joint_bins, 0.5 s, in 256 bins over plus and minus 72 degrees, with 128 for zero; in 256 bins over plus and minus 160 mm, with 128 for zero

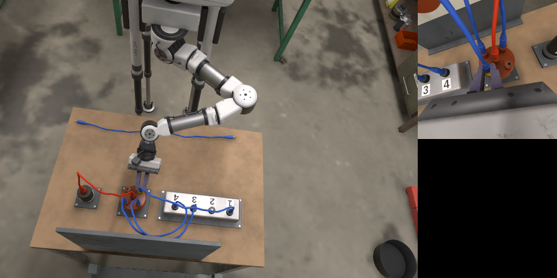R joints -62 91 102 133 -36 -67 -81, 746 -30 110, 72 -4 -69, -7 -100 -2, 14. Torso joints 648. Base. Camera 1092 66 1256, -45 11 -88, -7 98 16

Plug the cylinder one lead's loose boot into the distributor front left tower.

128 127 128 128 129 128 128 0 128 128 128 128
